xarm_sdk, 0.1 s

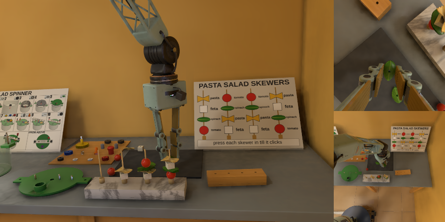R 770 315 70, 1 0 -100, -99 -17 -1, 30. Base. Camera 405 -496 404, 40 89 -21, 90 -42 -6
arm.set_servo_cartesian([769.7, 315.3, 69.8, -179.2, 0.0, -80.3])
arm.set_gripper_position(144)
base.move(0.0, 0.0, 0.0)

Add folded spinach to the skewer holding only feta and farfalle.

arm.set_servo_cartesian([746.0, 307.8, 88.8, -179.9, 0.0, -70.3])
arm.set_gripper_position(4)
base.move(-0.1, 0.1, 0.0)
